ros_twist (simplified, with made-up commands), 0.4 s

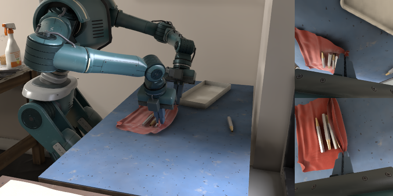R 394 -289 48, 9 41 -91, 98 -21 0, 2. L 432 -102 48, -9 -43 -90, 98 -19 -1, 2. Base. Camera 502 -1342 475, -13 94 -32, 99 15 1

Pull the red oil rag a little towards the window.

right_twist: {linear: {x: 0.046, y: -0.010, z: -0.030}, angular: {x: 0.00, y: 0.00, z: 0.00}}
right_gripper: {position: 0.000}
left_twist: {linear: {x: 0.035, y: -0.007, z: -0.032}, angular: {x: 0.00, y: 0.00, z: 0.00}}
left_gripper: {position: 0.000}
cmd_vel: {linear: {x: 0.000, y: 0.000}, angular: {z: 0.000}}
